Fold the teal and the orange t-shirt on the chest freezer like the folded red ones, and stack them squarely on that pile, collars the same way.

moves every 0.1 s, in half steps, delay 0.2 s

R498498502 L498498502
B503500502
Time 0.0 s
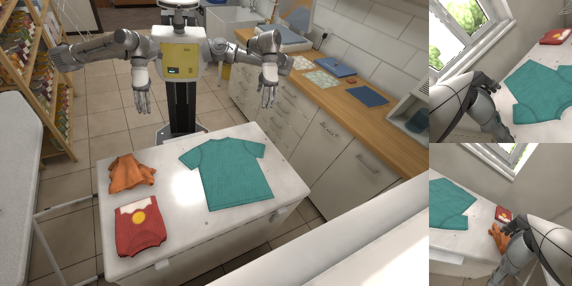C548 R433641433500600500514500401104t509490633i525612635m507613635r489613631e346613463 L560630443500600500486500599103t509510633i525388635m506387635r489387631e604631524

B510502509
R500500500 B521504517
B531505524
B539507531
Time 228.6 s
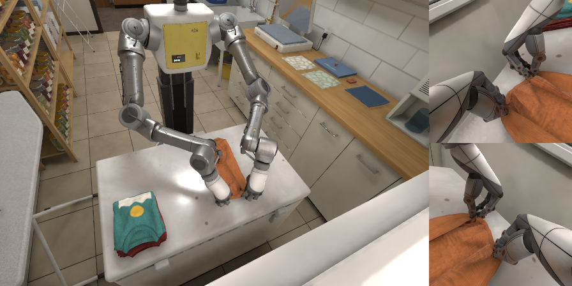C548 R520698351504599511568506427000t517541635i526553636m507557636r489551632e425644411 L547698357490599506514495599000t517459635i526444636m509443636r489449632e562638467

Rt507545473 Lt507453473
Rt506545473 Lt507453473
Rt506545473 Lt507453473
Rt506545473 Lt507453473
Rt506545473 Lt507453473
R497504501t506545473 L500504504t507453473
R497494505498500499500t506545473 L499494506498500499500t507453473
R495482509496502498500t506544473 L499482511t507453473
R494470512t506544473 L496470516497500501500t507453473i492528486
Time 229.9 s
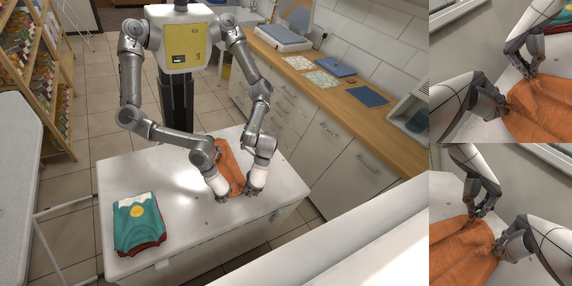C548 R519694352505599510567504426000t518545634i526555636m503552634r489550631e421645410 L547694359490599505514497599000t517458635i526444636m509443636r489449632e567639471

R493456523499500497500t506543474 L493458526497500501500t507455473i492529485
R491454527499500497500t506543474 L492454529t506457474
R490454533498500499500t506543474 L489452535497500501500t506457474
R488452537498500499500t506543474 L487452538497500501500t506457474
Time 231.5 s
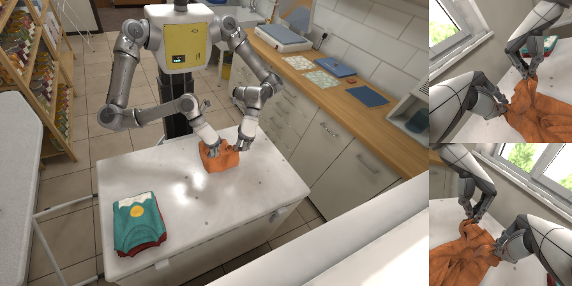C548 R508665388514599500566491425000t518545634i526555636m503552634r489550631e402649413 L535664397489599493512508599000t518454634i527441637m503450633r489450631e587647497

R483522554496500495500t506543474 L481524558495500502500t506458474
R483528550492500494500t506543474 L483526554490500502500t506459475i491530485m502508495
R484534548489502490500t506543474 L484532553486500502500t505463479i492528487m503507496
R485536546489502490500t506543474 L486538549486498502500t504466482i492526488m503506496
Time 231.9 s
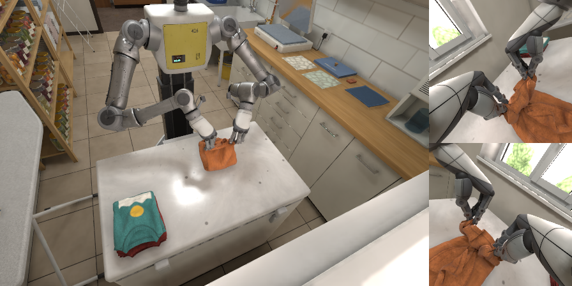C548 R505669400517599497565486426000t518545634i526555636m503552634r489550631e397657420 L531669410488599488512513598000t518454634i527441637m503450633r489450631e588654509

R484540544488502489500t506543474e467538551 L486540545485498503500t503470485i493524490m502505497
R488540537488502489500t506543474 L487540538485498503500t503474488i494521491m499505497
R489538530489502490500t506543474 L490538533484498501500t502479491i494518493m500504498
R491534527489502490500t506543474 L493534528484498501500t502479491
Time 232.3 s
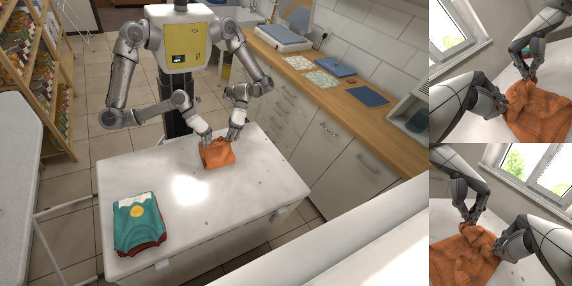C548 R502677410524596488563475426000t518545634i526554636m503552634r489550631e390666431 L528677420487596477510525596000t518454634i527441637m506448634r489449632e584664525

R493528523489502487500t506543474 L493530526485500503500t503474489i496520492m500504498
R493524519489500487500t506543474 L494524520485500503500t502478491i497518493m500503498
R493524514489500490500t506543474 L495522518486498502500t502477491i498519493
R494520512491502491500t506543474 L495520513487498503500t502478491i499519493
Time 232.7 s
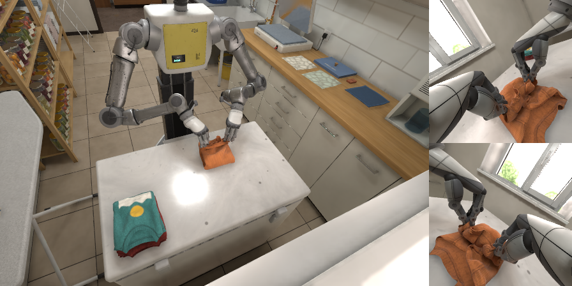C548 R500683415531593480560465428000t518545634i526554636m503552634r489550631e385673442 L527683425486593466509535593000t518455634i524442637m506449634r489449632e577672540

R495516511490502493500t506543474 L496518512488498501500t503477490
R498510508494500495500t506543474 L498512508t502478491
Rt506543474 L498504504497500501500t502478491
Rt506543474 Lt502478491
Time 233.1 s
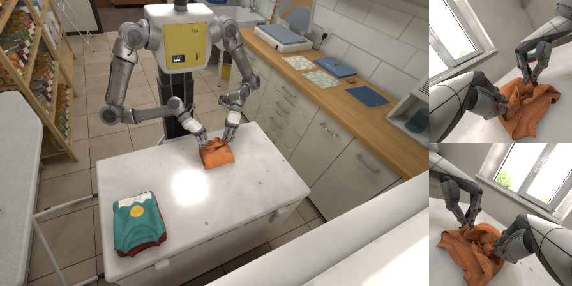C548 R499688418537588472556454431000t518545634i526554636m503552634r489550631e380677451 L526688428485589456507545589000t518455635i527443637m507449634r489449632e571677550

Rt506543474 Lt502478491
Rt506543474 Lt502478491
Rt506543474 Lt502478491
Rt506543474 Lt502478491
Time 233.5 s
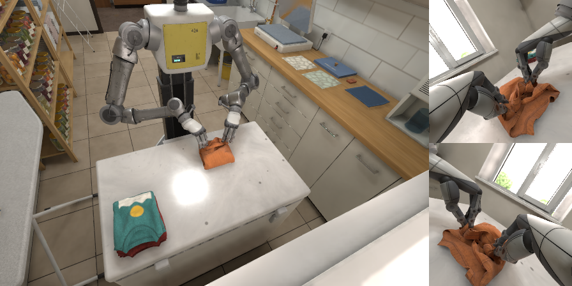C548 R499689418539588472556453431000t518545634i526554636m503552634r489550631e380677452 L526689428485588455507546588000t518455635i527443637m507448634r489449632e570677551

Rt506543474 Lt502478491
Rt506543474 Lt502478491
Rt506543474 Lt502478491
Rt506543474 Lt502478491
Rt506543474 Lt502478491
Rt506543474 Lt502478491
Rt506543474 Lt502478491
Rt506543474 Lt502478491
Rt506543474 Lt502478491
R499500502t506543474 Lt502478491
R498502504504500505500t504532483i494482491m502494496r500505500 L498500499505500498500t501486494i496510496m500498500r500495500
R496502507511500510500t500507496i498501498m503509501r500514501 L496502498513502497500t499503498i498496499m500487501r500485501
R498500508513498514500t497485500i499512499m503520502r500518501 L496500500519502498500t497515499i500486499m500482501r500481500
R500498509515498514500t497480501i499519500m502519502r500517500e517484464 L496498503521502498500t497517500i500482500m500483502r500487500
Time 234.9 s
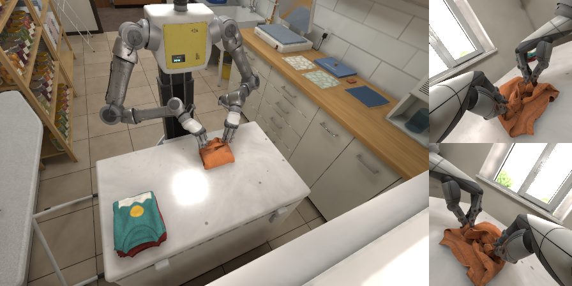C548 R499690419536589474557456430000t518546634i526556636m504553634r489552631e380677452 L525689428485589458508544590000t518456635i526443637m506448633r489446632e570677550

R498498512517498515500t496478501i498517499m502516500r500512499 L495496504522502496500t497515501i499485499m500487501r500490499
R497498514519496516500t498491501i499509500m501506500 L495496506524502497500t499506500i499494499m500494500
R498498512517496515500t500499500i500501500m500501500r500503500 L494498508524504497500i499500499m500498500
R498498512517498515500 L493498510522504496500
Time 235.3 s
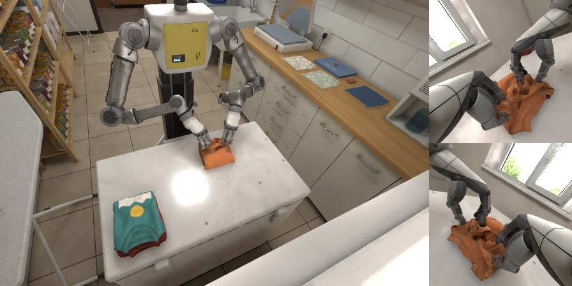C548 R498690421527595486562472427032t515526634i525575635m507575635r489572631e384674445 L525690429487595473510528595029t515472634i525425636m507427635r489428631e576673542

R497500514517498515500i500498500 L493500514521502498500e523478460
R495500518517498515500 L491500518521502498500e519478463
R496500521515498514500 L490500520521502498500e512484468
R495500522513498514500 L490500520520502497500
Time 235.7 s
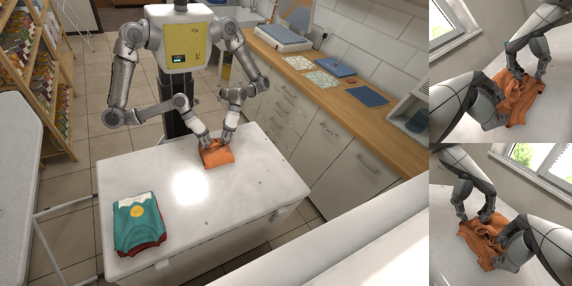C548 R497691424515599499566489426030t515528634i525574636m506574636r489574631e389672440 L524690432488599490512512599030t515472634i525426635m507426635r489426631e581668533

R494502524514498512500 L489502521519502498500
R497502523514498512500 L489502521517502498500
R497502523511498510500 L489502521514502498500
R494500524507498508500 L491500522510502498500
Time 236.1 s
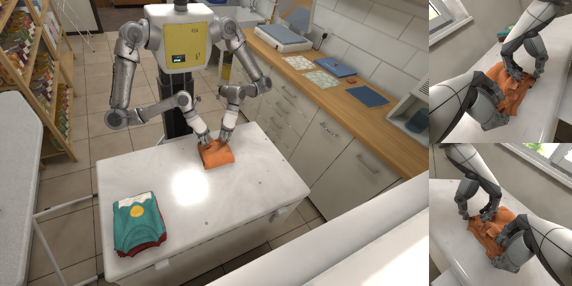C548 R496691430506599510567503426030t515528634i525573635m506574636r489574631e393672437 L522691437490599505514497599029t515472634i525426635m507427635r489426631e583666527

R492500525 L490500524505502498500
R492500525502500501500 L492500525503500499500
R492498525 L492498525
R493496523 L493494523
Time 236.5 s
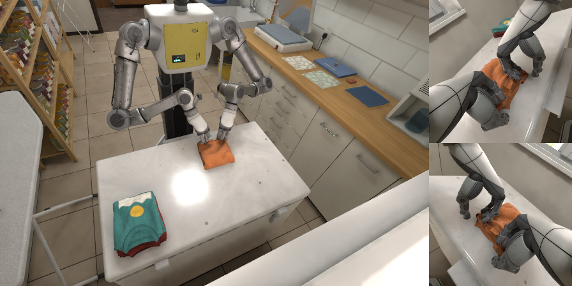C548 R495692435501599514568510427030t515528634i525573635m506574636r489574631e395672437 L520692442491599511515490598029t515472634i525426635m507427635r489426631e583665525

R494488520 L493488519
R494482515e506496492 L494482515
R495476511 L496476512
R495472509 L498474508
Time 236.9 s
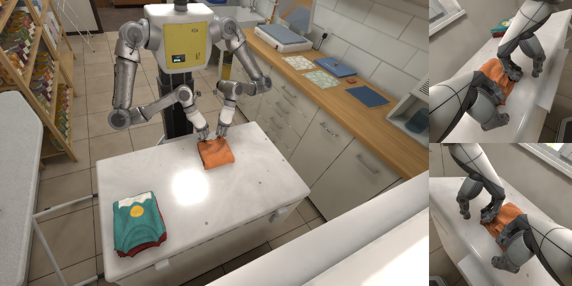C548 R494690439501599515568510427030t515528634i525573635m506574636r489574631e395674439 L518690447491599511514490598029t515472634i525426635m507427635r489426631e583666528

R497472505 L497472505
R499474502 L498472504
R499482502 L497482501
hold
